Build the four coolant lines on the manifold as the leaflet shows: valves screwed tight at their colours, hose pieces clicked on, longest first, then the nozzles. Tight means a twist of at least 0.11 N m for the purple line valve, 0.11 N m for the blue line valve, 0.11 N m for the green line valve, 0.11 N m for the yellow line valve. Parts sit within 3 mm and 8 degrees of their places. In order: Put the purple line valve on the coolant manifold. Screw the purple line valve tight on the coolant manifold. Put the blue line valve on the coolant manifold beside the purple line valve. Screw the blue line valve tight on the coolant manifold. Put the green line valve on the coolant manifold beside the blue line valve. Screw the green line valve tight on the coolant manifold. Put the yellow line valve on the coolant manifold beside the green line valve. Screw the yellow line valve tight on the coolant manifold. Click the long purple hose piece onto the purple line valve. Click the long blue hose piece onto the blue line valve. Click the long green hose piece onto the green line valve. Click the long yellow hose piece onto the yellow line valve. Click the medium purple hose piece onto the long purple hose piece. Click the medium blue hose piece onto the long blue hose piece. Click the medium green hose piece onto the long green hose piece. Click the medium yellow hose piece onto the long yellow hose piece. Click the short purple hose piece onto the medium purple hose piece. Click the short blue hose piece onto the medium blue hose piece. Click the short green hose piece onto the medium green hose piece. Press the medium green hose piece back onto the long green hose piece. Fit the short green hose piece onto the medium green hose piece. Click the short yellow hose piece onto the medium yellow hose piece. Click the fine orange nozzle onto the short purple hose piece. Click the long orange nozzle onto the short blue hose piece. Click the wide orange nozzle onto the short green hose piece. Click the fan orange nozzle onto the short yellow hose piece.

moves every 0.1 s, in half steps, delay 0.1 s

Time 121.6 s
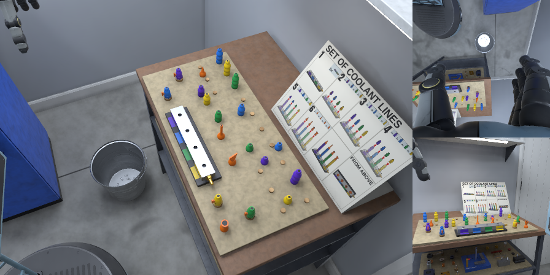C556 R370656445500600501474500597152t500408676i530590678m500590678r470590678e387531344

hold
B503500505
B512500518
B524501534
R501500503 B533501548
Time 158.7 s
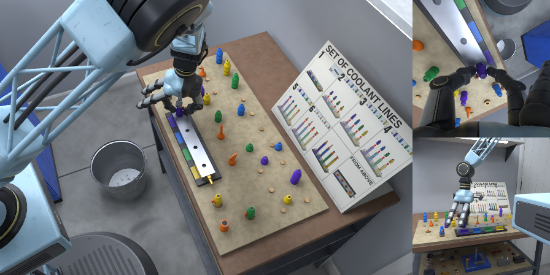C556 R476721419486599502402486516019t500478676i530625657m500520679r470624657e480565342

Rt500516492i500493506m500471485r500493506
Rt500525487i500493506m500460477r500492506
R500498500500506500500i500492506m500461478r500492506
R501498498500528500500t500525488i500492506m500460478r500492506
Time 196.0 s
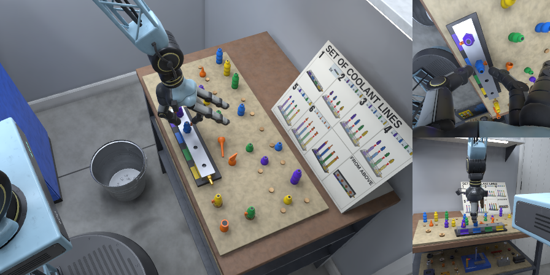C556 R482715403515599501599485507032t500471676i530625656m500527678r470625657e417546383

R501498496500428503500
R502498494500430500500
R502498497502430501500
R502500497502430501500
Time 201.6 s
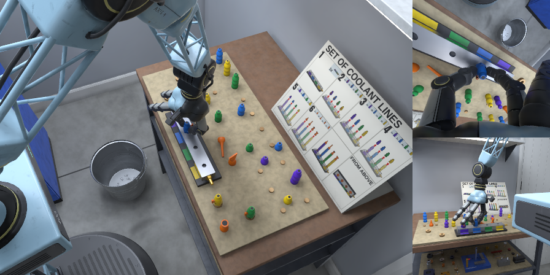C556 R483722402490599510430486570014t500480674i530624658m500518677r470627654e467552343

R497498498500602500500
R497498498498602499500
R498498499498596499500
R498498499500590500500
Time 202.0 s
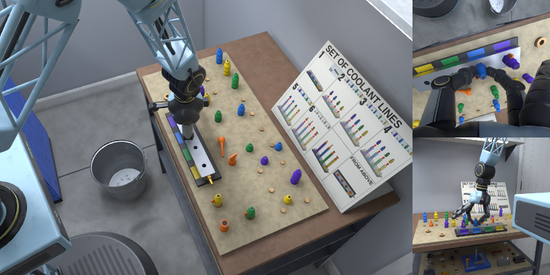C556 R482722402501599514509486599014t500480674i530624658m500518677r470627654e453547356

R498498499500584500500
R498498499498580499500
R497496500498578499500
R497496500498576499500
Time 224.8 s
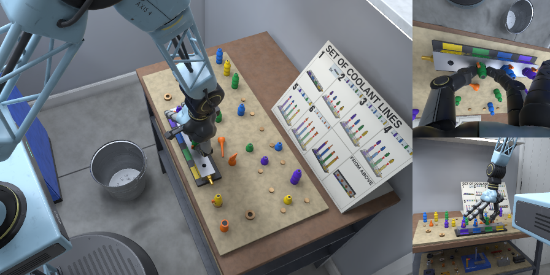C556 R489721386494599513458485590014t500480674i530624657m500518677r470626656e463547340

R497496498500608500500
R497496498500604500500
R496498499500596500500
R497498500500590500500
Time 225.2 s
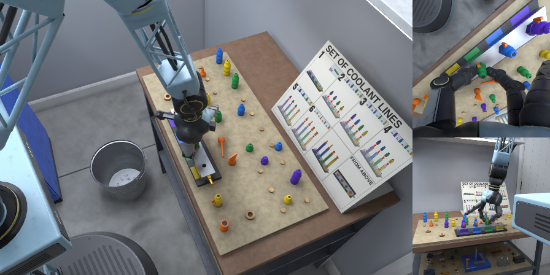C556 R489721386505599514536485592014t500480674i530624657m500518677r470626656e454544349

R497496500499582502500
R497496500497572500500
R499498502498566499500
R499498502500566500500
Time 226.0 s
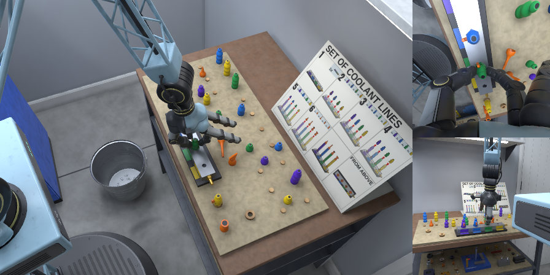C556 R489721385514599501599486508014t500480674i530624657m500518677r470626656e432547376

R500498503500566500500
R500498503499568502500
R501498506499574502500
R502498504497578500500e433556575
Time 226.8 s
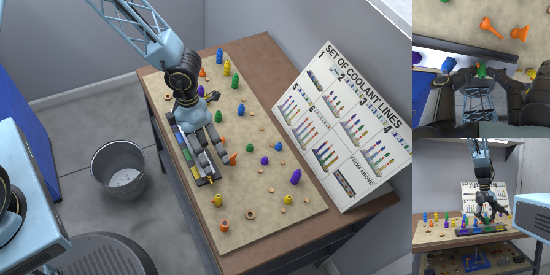C556 R489721385507599488547486413014t500480674i530624657m500518677r470626656e407565405

R505498504500560500500
R504498501500538500500
R503498502500516500500
hold
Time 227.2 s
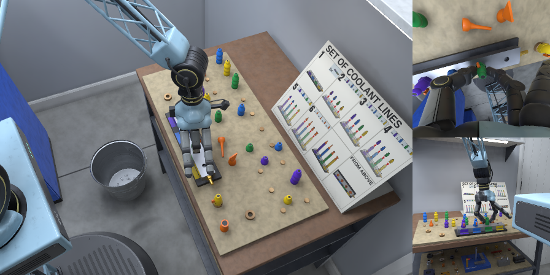C556 R489721386502599485511485402015t500480674i530624657m500518677r470626656e404574411

hold
R503496502t500516493m500473488
Rt500504499i500501499m500493498
R504494501t500499500i500501500m500499500
R503492500500496500500m500500499
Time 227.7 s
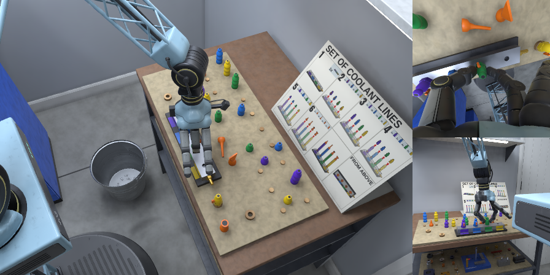C556 R489721386502599486510485402017t500479675i530624658m500520678r470626656e403574411

R501486498499484502500t500499500m500499499e495488494
R498478499499466502500t500499500i500499501m500499499e493474485
R496478502500442500500t500496500i500497503m500502500e498454469
R494482501500422500500t500494500i500500501m500505500e508442456
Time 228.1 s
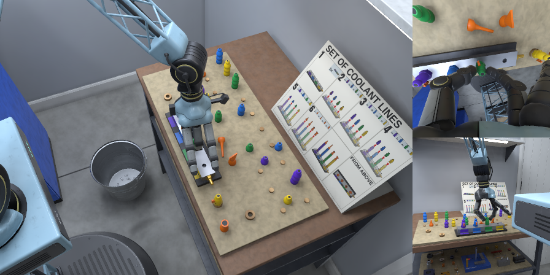C556 R490717386504599486528485405019t500478675i530624657m500520678r470626656e403571409

R496488499500414500500t500495501i500501499m500506500r500499501e518440449
R496492502501414498500t500496501
R496496502501416498500i500501499
R498498499500418500500i500504496
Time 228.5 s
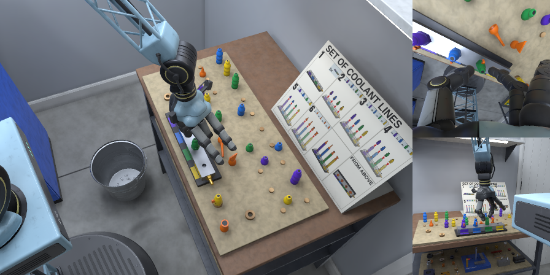C556 R489715387512599492580486442030t500473675i530621660m500526678r470625656e406558398

R498500496500420500500
R500498497501424498500t500499500
R501498496501428498500
R501498496500432500500
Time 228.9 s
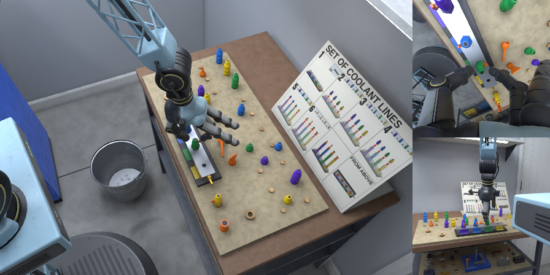C556 R489715387515599500599485504032t500471676i530622659m500527678r470625657e422545380

R501500496500434500500
R500500497502436501500
R501498496502436501500
R502498497500434500500
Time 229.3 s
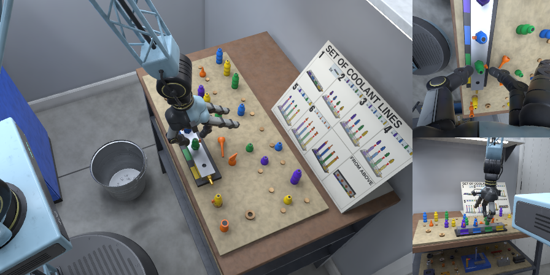C556 R489715387513599507588485546032t500471676i530622659m500527678r470625657e431542369

R502500497500432500500
R502500497502430501500
R502498497502426501500
R502498497502418501500
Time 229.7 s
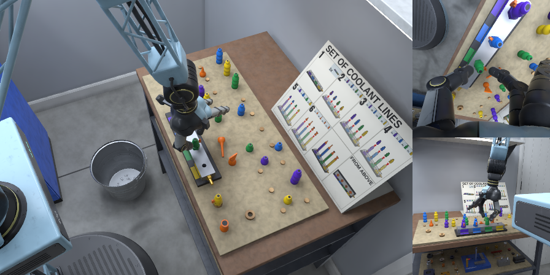C556 R489715386508599512552485584032t500471676i530622659m500527678r470625657e441540357

R504500498499410502500e547506453
R504502498499404502500
R503502500502398501500e545514459
R504502498502396501500
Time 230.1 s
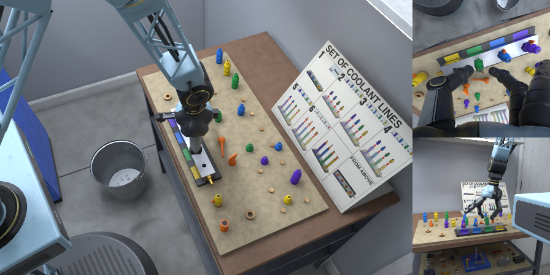C556 R489715386498599514484486598032t500471676i530622659m500527678r470625657e451541346

R503506500500396503500
R502516501499398502500
R503524502500406500500
R502524501500436500500
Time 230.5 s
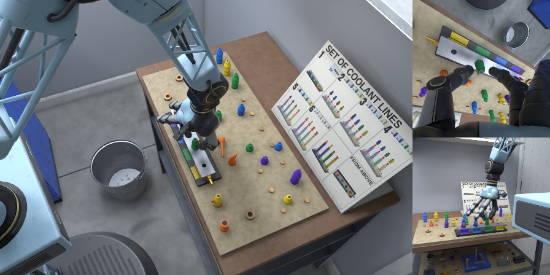C556 R490717386489599508419486557032t500471676i530622659m500527678r470625657e460545340

R500520500500470500500
R500512500500490500500
hold
hold
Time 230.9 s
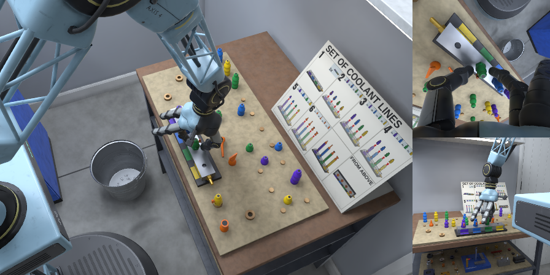C556 R490721386487599505408486537032t500471676i530622659m500527678r470625657e466550340

hold
Rt500502500i500503497m500498500
Rt500506500m500494500
Rt500509500m500491500
Rt500511500i500503497m500489500
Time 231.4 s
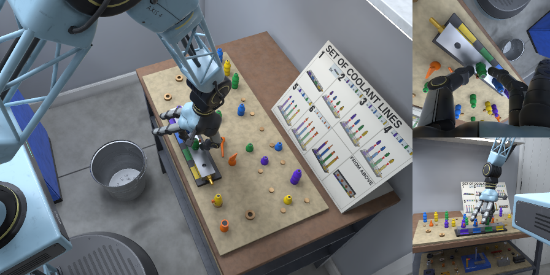C556 R490721386487599505409486538025t500474676i530621660m500523678r470625657e466550340

Rt500502499m500496499r500499501
Rt500509496i500501499m500484493r500496503
Rt500519491i500498502m500469484r500493506
Rt500526487i500494504m500460477r500493506
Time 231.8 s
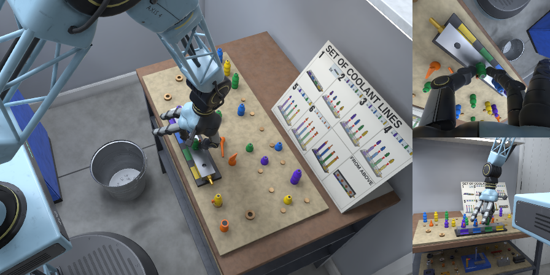C556 R490721387487599505409486538016t500479675i530620661m500519677r470622659e466550340

Ri500493505r500492506
Rt500526488i500492506m500460478r500492506
Ri500492505r500492506
Ri500492505r500492505
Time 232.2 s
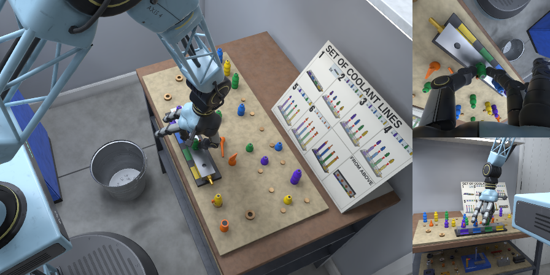C556 R490721386487599505409486538014t500480674i530612667m500518677r470613666e466550340

Rr500492505
Ri500493504r500493504
Rr500493504
R503496500
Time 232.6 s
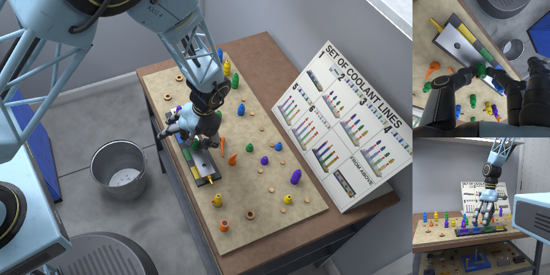C556 R490721386487599505409486538014t500480674i530602673m500518677r470603673e466550340

Ri500496502r500495502
hold
Rr500497501
Ri500498501r500497501
Ri500506496r500507496
Ri500516490r500517490
Ri500516490
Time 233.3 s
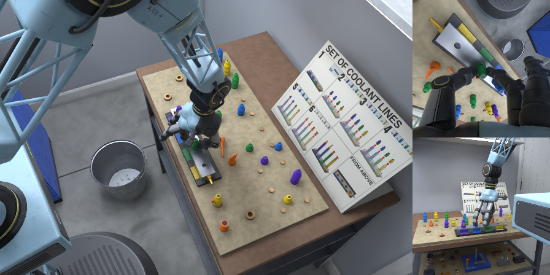C556 R490721386487599505409486538014t500480674i530598675m500518677r470597675e466550340

Ri500516489r500516489
Ri500514489r500513490
Ri500511491r500510492
Ri500507494r500507495
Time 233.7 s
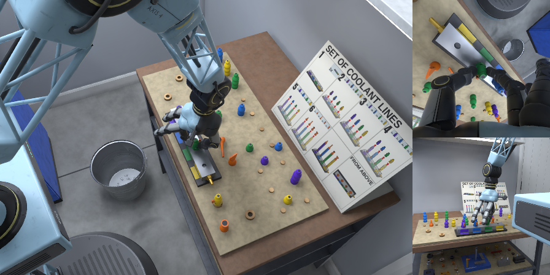C556 R490721386487599505409486538014t500480674i530619662m500518677r470618662e466550340

Rr500504497
hold
hold
R501496498500522500500
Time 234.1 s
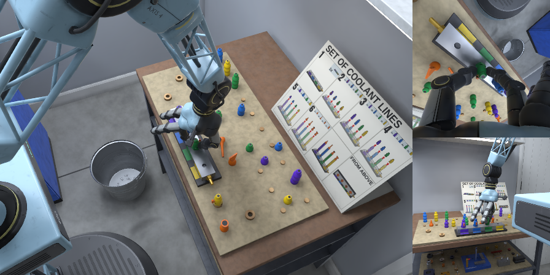C556 R490721386487599505409486538014t500480674i530625656m500518677r470625656e466550340

R501496498500550500500
R500496497500578500500
R500496497500600500500
R498496496500608500500e463480527
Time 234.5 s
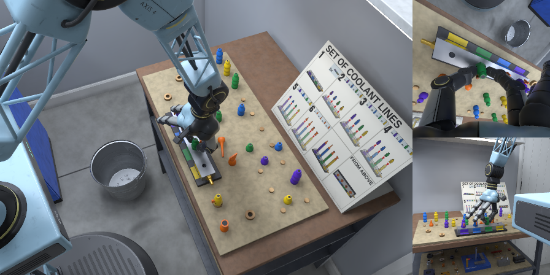C556 R490721386490599511434485574014t500480674i530625656m500518677r470625656e464548341

R498496496500610500500
R497496498500610500500
R497496498498608499500
R498496499498600499500
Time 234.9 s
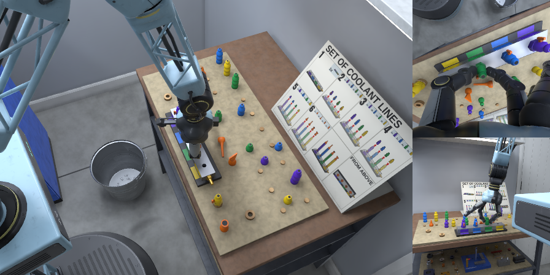C556 R489721386501599515511485598014t500480675i530626656m500518677r470625656e456545347

R498496499500592500500
R498496499500584500500
R500496500498574499500
R499496502498568499500e441504566
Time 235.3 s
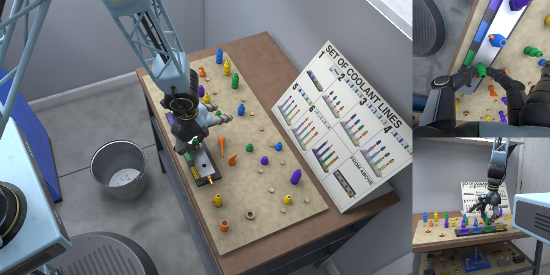C556 R489721386510599510571486569014t500480675i530626656m500518677r470625656e447544358

R499496502500566500500
R499496502500564500500
R499496502498564499500e432516572
R499496502498564499500
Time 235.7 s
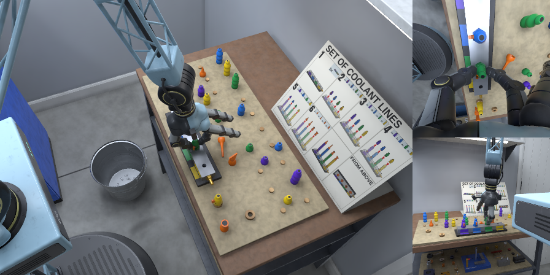C556 R489721386513599504596486525014t500480675i530626656m500518677r470625656e436545372

R500496503500564500500e430528575
R502496501500566500500
R500496503498568499500
R500498503498570499500
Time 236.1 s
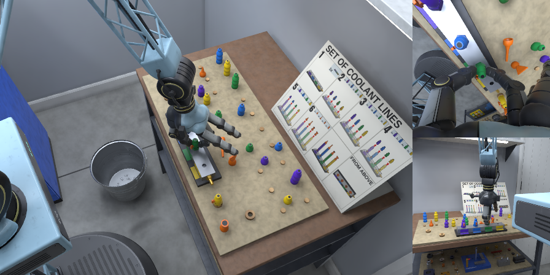C556 R489721385514599497596486475014t500480675i530626656m500517677r470625656e422551387

R500498503500574500500
R503498502499576502500e443556565
R503498502499578502500
R503498502499580502500
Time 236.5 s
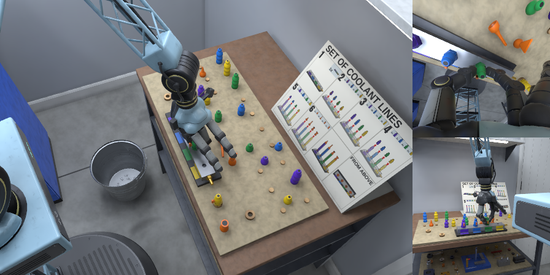C556 R489721385509599490567486427014t500480675i530626656m500518677r470625656e409562402

R504498501500580500500e468556546
R504498501499580502500
R504498501499582502500
R506498499499586502500e497546528
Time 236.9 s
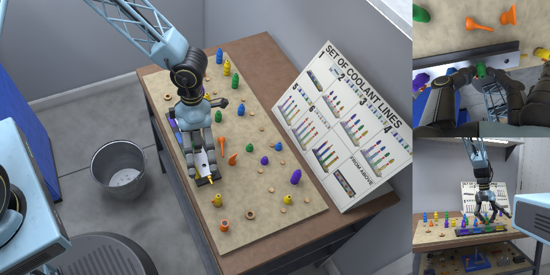C556 R489721385502599486512486402014t500480675i530626656m500518677r470625656e403574412

R506496499499588502500
R507496498499584502500e509536519
R507496498502570501500
R507496498502550501500
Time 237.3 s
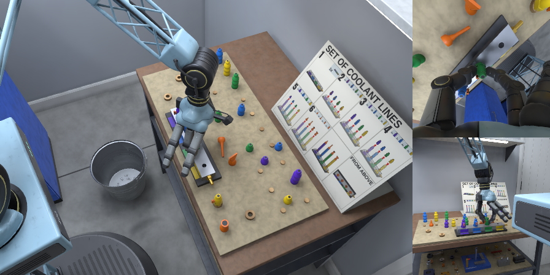C556 R489721385493599487451485414014t500480675i530626656m500518677r470625656e403583417

R507496498500524500500
R504496498500506500500
R504496498e502504501
hold
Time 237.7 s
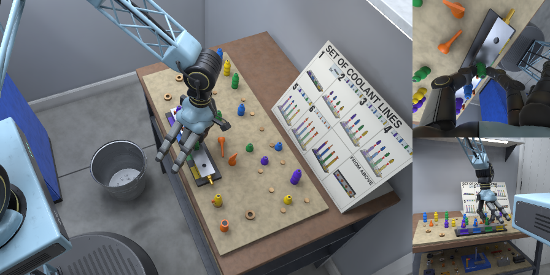C556 R489721385491599489437486424014t500480675i530626656m500518677r470625656e404585418

hold
Rt500516493m500474488
R504494498t500503499m500495499
R504492498t500499500m500500501
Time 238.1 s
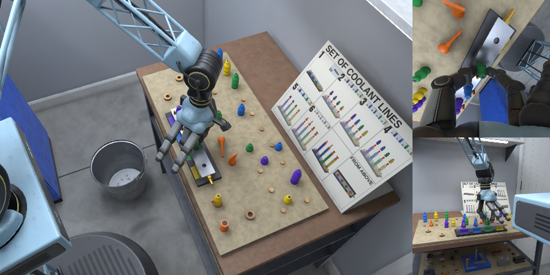C556 R489721385491599489437486424015t500480675i530626656m500519678r470625656e404586418

R504492498m500500499
R501486496t500498500
R500478497499494502500m500498498
R498476499500472500500t500496500m500502499
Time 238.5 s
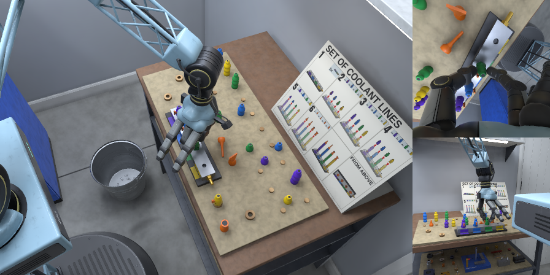C556 R490718385491599489437486424019t500479675i530626656m500521678r470625656e403585418

R496480502500446500500t500494500m500506500
R495488504500426500500t500494501i500499501e481468486
R494496508498412499500t500495501r500499501
R494500508500408497500
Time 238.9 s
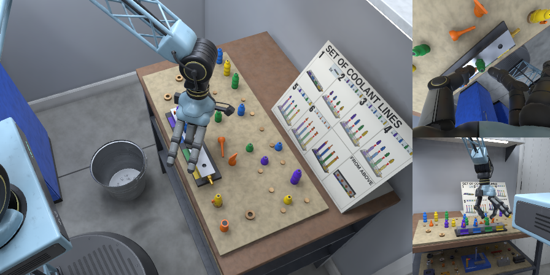C556 R490715386496599486477486404029t500473675i530625656m500526678r470625656e401578414

R495500506501410498500
R496500502500412500500
R497500500500416497500e511450461
R497498498500418497500
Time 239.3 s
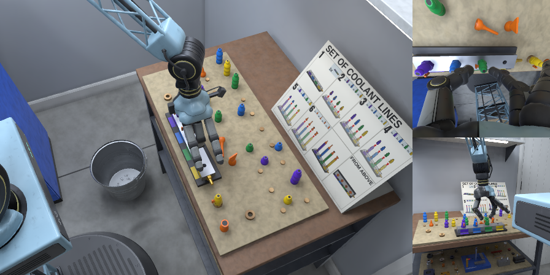C556 R489715388506599487544486411031t500471676i530625657m500526678r470625657e401567407

R496498495500418497500
R501498496501418498500
R500498497500420500500
R498498496500422500500
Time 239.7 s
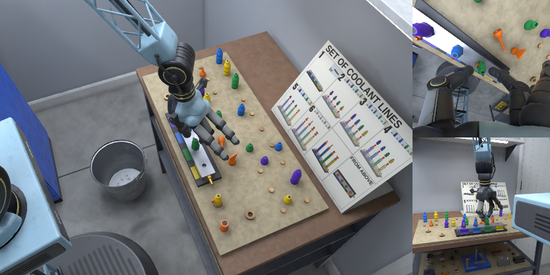C556 R489715387513599493588485454031t500471676i530625657m500526678r470625657e408555396

R498498496500426500500
R501498496500428500500
R501500496502430501500
R502498497503432500500
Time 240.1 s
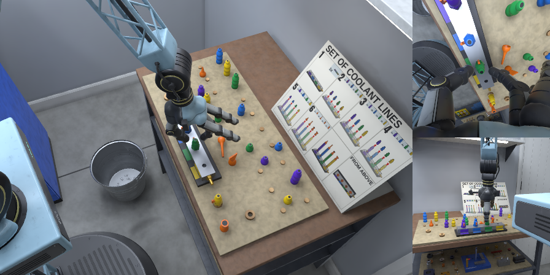C556 R489715387515599500599485509031t500471676i530625657m500526678r470625657e420546382

R502498497503434500500
R501498496500434500500
R501500496500432500500e550490445
R502500497502432501500
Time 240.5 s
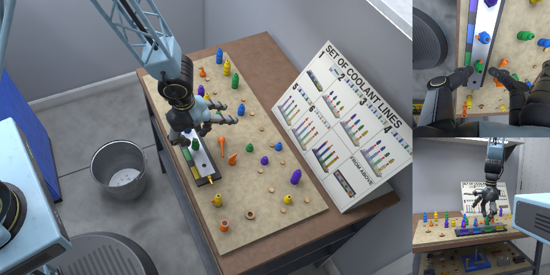C556 R489715387513599508581485557031t500471676i530625657m500526678r470625657e433541367

R502500497502430501500
R502498497502424501500
R502500497500418500500
R504500498500410500500
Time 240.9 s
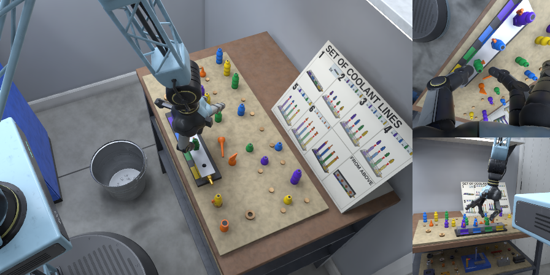C556 R489715386506599513537485592031t500471676i530625657m500526678r470625657e443540355

R504500498500400503500
R504500498500392503500
R503500500502390501500e541516465
R503500502500390500500
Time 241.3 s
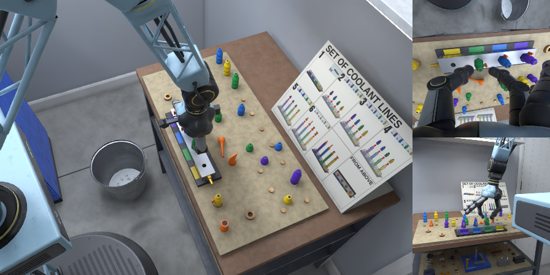C556 R490715386495599513462486591031t500471676i530625657m500526678r470624657e453542344

R502500504500388500500
R502502501499390502500
R503502500499390502500
R502508504500392500500
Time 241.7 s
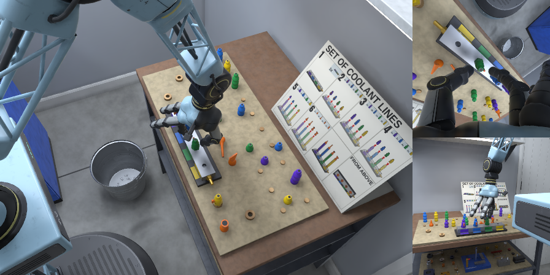C556 R490715387486599504406486531032t500471676i530625657m500527678r470624657e460545340

R500520503500398500500e531526505
R500528503500420500500e525526513
R499526502500456500500
R497516500500482500500
